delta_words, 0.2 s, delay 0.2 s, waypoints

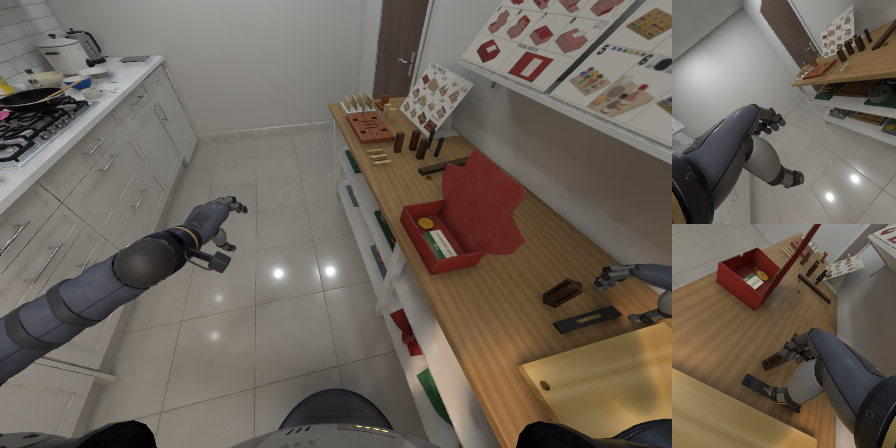R 597 469 203, -1 100 0, -25 0 97, 53, tips 15 13 124, 21 81 125, 4 81 125, -13 82 122, -27 84 109. L -244 425 369, 8 88 46, -16 47 -87, 81, tips 15 1 124, 21 -95 125, 4 -94 125, -12 -95 122, -27 -96 107. Base. Head 0 48. Camera 1473, 0 74 67, 100 0 0

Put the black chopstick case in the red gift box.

R right 63 down 38 away 14 tipaway 3 cw 1t500499500i500500500m500499500r500500500 L right 1 down 1 tipaway 0 open 1t500501500i500500500m500499500r500500500l500500500 B500500499 E501500
